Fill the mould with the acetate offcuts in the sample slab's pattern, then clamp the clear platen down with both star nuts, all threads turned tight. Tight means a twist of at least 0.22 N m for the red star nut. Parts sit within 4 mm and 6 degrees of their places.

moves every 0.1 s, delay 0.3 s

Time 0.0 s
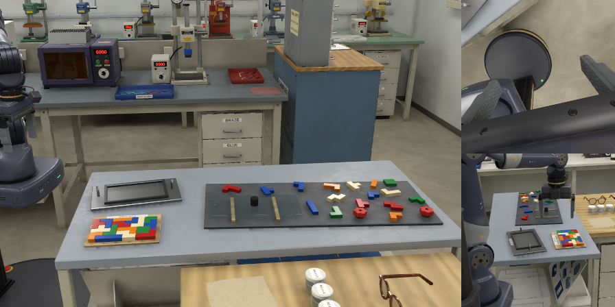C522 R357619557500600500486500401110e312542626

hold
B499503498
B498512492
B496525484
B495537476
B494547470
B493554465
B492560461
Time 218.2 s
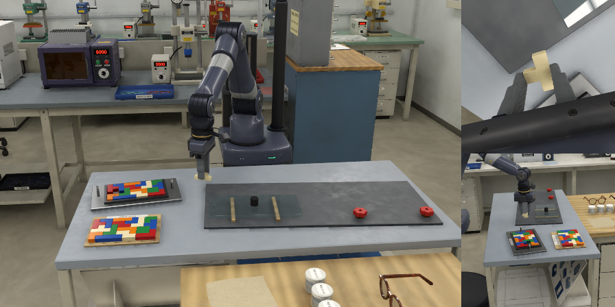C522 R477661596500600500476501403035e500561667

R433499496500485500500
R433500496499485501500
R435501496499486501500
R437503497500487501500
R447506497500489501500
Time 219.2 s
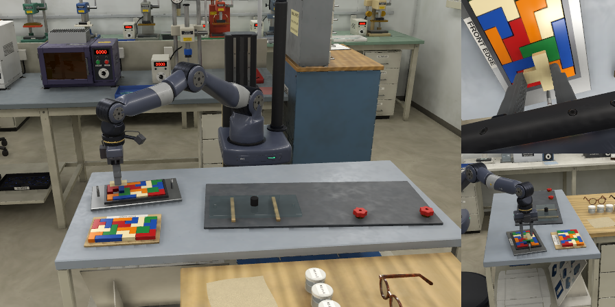C522 R410665590499600500524500403035e463597656

hold
R501500501
hold
hold
hold
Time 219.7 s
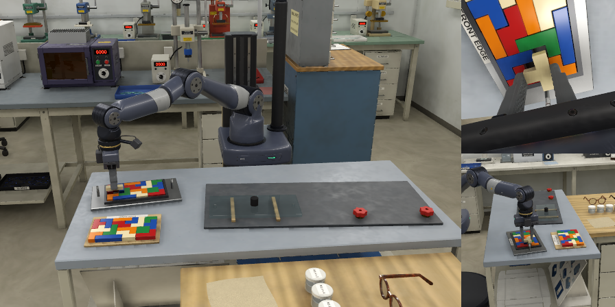C522 R409667589499600500525500403035e462599655

hold
R502499500
hold
R502499501
hold
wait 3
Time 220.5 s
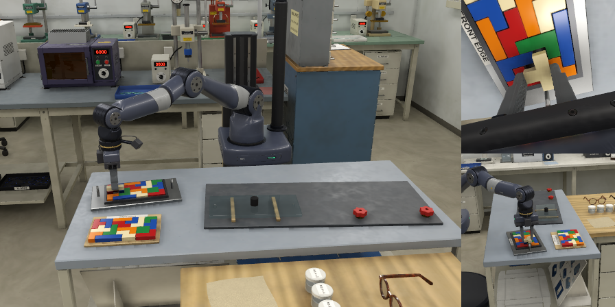C522 R410667589499600500525500403035e462598655

R500501501
R500502501
R500503501
R500504501
R500505501
R501504501
R501504501
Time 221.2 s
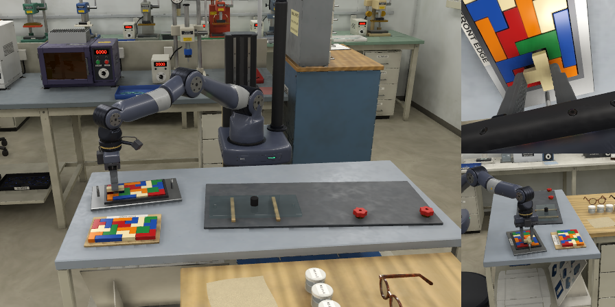C522 R410668590499600500525500403035e462599655

R501502500
hold
hold
hold
R500499501500500500510
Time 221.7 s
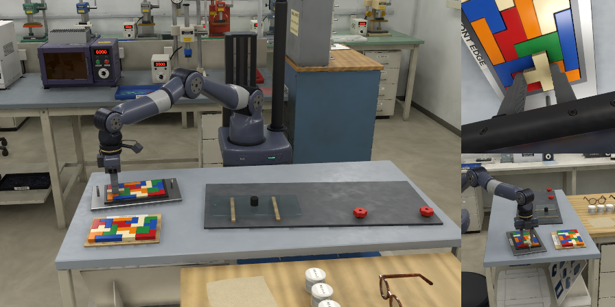C522 R410671589499600500525500403035e462600655

R500499501500500500505
hold
hold
R503497501
R505493500500501500500
R514488498500505500500
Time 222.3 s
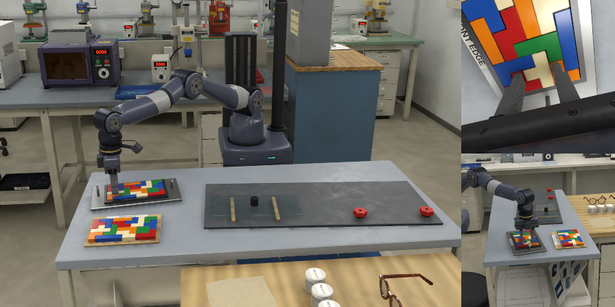C522 R410671589499600500525500403040e462600655

R526483496500510500500
R542479494500515500500
R555478492500520500500
R562482491500523500500
R565488490500525500500
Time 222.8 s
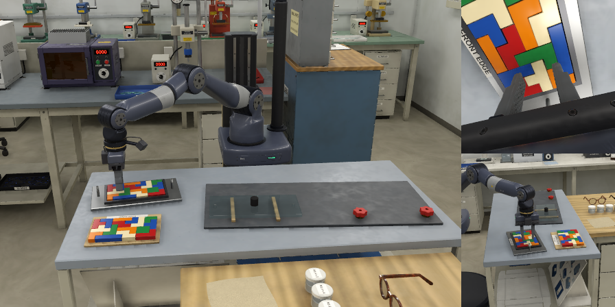C522 R418665588499600500514500401040e469590656

R566494490500525500500
R566497490500525500500
R566499490500525499500
R566499490500525499500
R566499490500525500500
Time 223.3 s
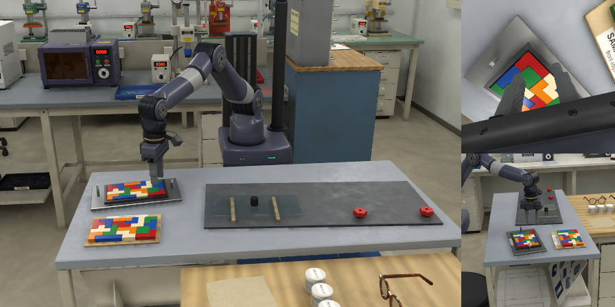C522 R452659583499600500470500405040e488574657

R565499490500525500500
R565499490499525499500
R566499490499525499500
R563499490500524500500
R557500491500522500500
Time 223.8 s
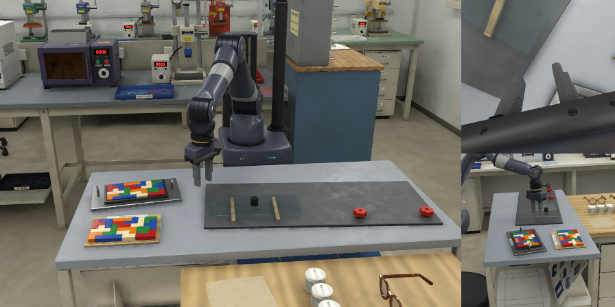C522 R485659579499600500433500425040e501570656

R546500493500518499500
R532499496500513499500
R518499498500507499500
R507499499
R501499500500501500500
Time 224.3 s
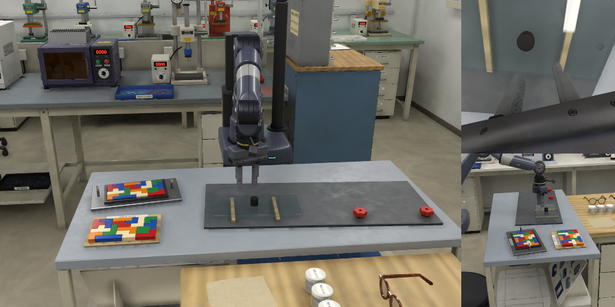C522 R517659574499600500409499459040e516571654

R499499501
hold
hold
hold
hold
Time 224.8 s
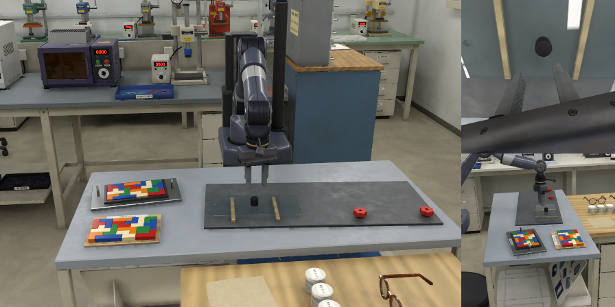C522 R522659574500600500406500465040e518572653

R499499501
R498499502
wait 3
R499501496
R498502491
R497503486499501500500
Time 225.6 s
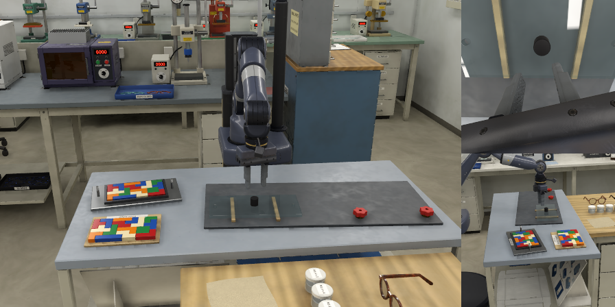C522 R522659574500600500406500465040e518572653

R497503484
R498502489
R499501495
hold
hold
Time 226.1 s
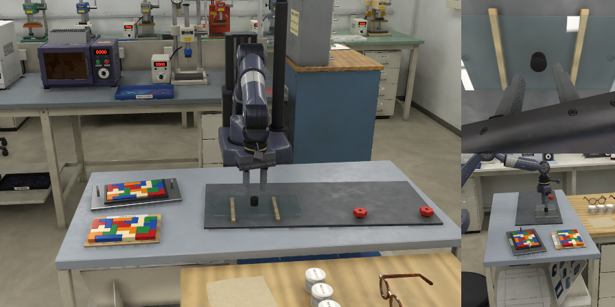C522 R521661567500600500406499466040e517577648

hold
R500504501
R500509501
R500512501
R500513501
R500511501500500499500
